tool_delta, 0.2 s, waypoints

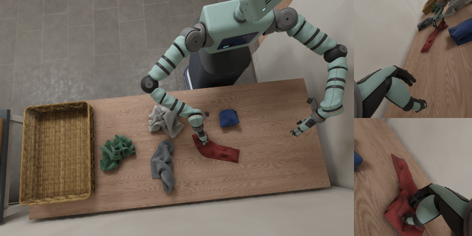R 137 1160 107, 3 100 -8, 38 -9 -92, 26, tips 12 19 105, 18 59 105, 4 58 105. L 627 1036 152, 0 100 0, 61 0 79, 46, tips 13 -10 105, 18 -69 106, 3 -69 106. Base. Camera 1186, -1 98 20, 100 1 0

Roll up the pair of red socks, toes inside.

R500509501499500500501t500500500i500500500m500500500 L500500500500500500501t500500500i500500500m500500500
